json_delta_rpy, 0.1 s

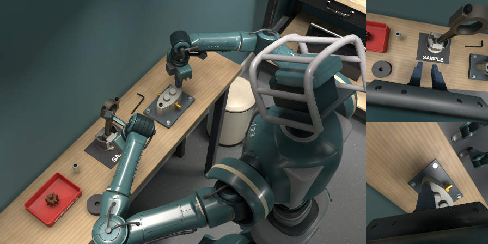R 531 -108 86, 0 0 -100, -94 35 0, 0. L 463 240 145, 47 1 -88, 3 -100 0, 22. Base. Camera -155 707 1320, 37 -46 -81, -74 -67 4

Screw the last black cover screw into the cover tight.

{"right": {"position": {"x": 0.2, "y": -0.5, "z": 9.4}, "rotation": {"roll": 0.1, "pitch": -1.6, "yaw": 2.1}}}
